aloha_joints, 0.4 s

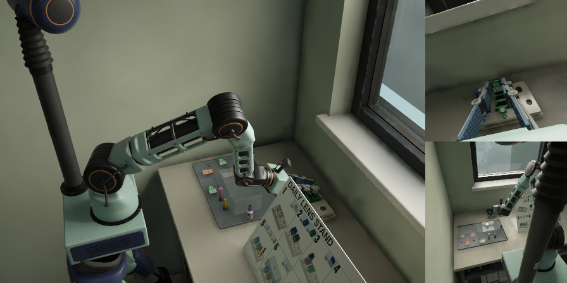R joints 19 60 28 115 7 -54 152, 687 43 91, 89 2 -46, 3 -100 1, 28. Torso joints 385. Base. Camera 63 -978 1110, 22 79 -58, 96 -29 -4
[0.338, 1.050, 0.483, 2.004, 0.120, -0.951, 2.648, 0.20, 0.385, 0.000, 0.000, 0.000]

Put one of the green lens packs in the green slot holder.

[0.342, 1.064, 0.487, 1.993, 0.113, -0.953, 2.641, 0.15, 0.386, 0.000, 0.000, 0.000]
